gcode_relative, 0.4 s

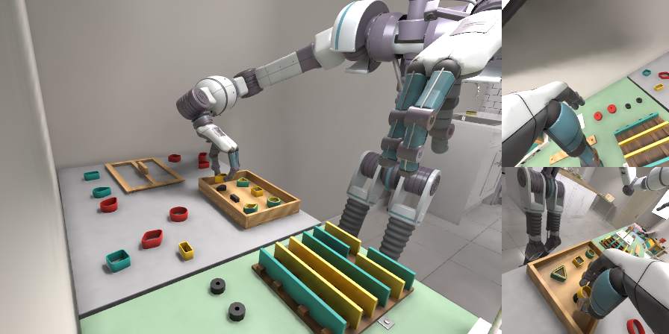R 497 -318 69, 0 0 -100, -31 95 0, 23, tips 22 37 153, 33 79 154, 9 81 154. L 598 280 333, 0 0 -100, -100 0 0, 119, tips 22 14 152, 30 -130 154, 6 -130 154. Base. Camera 991 404 416, -61 -72 -34, -78 63 7

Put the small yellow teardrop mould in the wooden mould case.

T1 G91 G1 X-1.0 Y0.1 Z-20.9 A0.2 B-0.6 C1.2 S7.8
